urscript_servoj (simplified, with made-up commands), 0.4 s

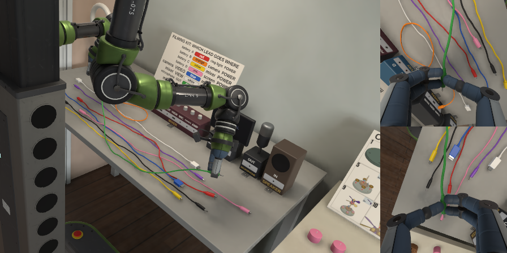R joints 28 -16 103 -34 -104 -66, 269 -385 105, 2 2 -100, 82 57 3, 0, tips 0 -8 127, 12 9 131, -12 9 130. L joints 1 -17 108 -22 -112 -42, 334 253 125, 17 -6 -98, -77 61 -17, 0, tips 0 8 127, 12 -10 132, -12 -10 131. Torso joints 816. Base. Camera -472 -803 742, 70 51 -50, 66 -73 18
right: servoj([0.4858, -0.2791, 1.7933, -0.6021, -1.8149, -1.1480])
right: rq_move(255)
right: set_thumb([0.000, -0.008, 0.127])
right: set_index([0.012, 0.009, 0.131])
right: set_middle([-0.012, 0.009, 0.130])
left: servoj([0.0110, -0.2938, 1.8833, -0.3870, -1.9583, -0.7379])
left: rq_move(255)
left: set_thumb([0.000, 0.008, 0.127])
left: set_index([0.012, -0.010, 0.132])
left: set_middle([-0.012, -0.010, 0.131])
set_torso([0.816])
set_base([0.000, 0.000, 0.0000])

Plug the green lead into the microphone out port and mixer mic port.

right: servoj([0.4013, -0.2025, 1.7575, -0.6240, -1.7478, -1.3062])
right: set_thumb([0.000, 0.003, 0.122])
right: set_index([0.012, -0.006, 0.119])
right: set_middle([-0.012, -0.006, 0.118])
left: servoj([-0.2215, -0.1541, 1.7820, -0.3832, -1.9555, -0.7620])
left: set_thumb([0.000, -0.006, 0.118])
left: set_index([0.012, 0.004, 0.122])
left: set_middle([-0.012, 0.005, 0.121])
set_base([0.000, 0.000, -0.0002])
